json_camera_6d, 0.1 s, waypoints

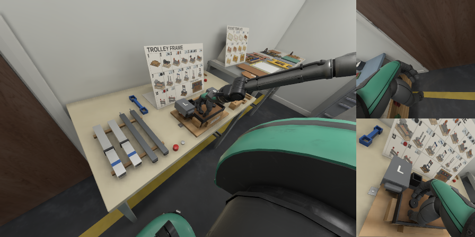R 120 -34 601, -17 70 69, -41 -69 60, 31, tips 15 24 125, 24 70 125, 6 70 125, -10 41 64, -22 40 56. L -601 265 -18, -16 70 69, 91 37 -17, 31, tips 15 -24 125, 24 -70 125, 6 -70 125, -10 -40 66, -21 -39 60. Base. Head -42 34. Camera 1199, 16 -70 -69
{"right": {"position": [0.120, -0.034, 0.601], "rotation": [-0.894, 0.187, -0.406, -0.415, -0.685, 0.599], "gripper": 0.031, "thumb": [0.015, 0.024, 0.125], "index": [0.024, 0.070, 0.125], "middle": [0.006, 0.070, 0.125], "ring": [-0.010, 0.041, 0.064], "little": [-0.022, 0.040, 0.056]}, "left": {"position": [-0.601, 0.265, -0.018], "rotation": [0.377, -0.607, 0.699, 0.913, 0.371, -0.171], "gripper": 0.031, "thumb": [0.015, -0.024, 0.125], "index": [0.024, -0.070, 0.125], "middle": [0.006, -0.070, 0.125], "ring": [-0.010, -0.040, 0.066], "little": [-0.021, -0.039, 0.060]}, "base": [0.000, 0.000, 0.000], "head": [-0.733, 0.596]}

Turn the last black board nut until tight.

{"right": {"position": [0.120, -0.034, 0.602], "rotation": [-0.858, 0.243, -0.451, -0.487, -0.664, 0.568], "gripper": 0.032, "thumb": [0.015, 0.024, 0.124], "index": [0.023, 0.071, 0.125], "middle": [0.006, 0.071, 0.125], "ring": [-0.010, 0.040, 0.065], "little": [-0.022, 0.040, 0.057]}, "left": {"position": [-0.601, 0.265, -0.018], "rotation": [0.371, -0.607, 0.703, 0.915, 0.368, -0.166], "gripper": 0.031, "thumb": [0.015, -0.023, 0.125], "index": [0.024, -0.070, 0.125], "middle": [0.006, -0.070, 0.125], "ring": [-0.009, -0.040, 0.066], "little": [-0.021, -0.039, 0.060]}, "base": [0.000, 0.000, 0.000], "head": [-0.716, 0.598]}
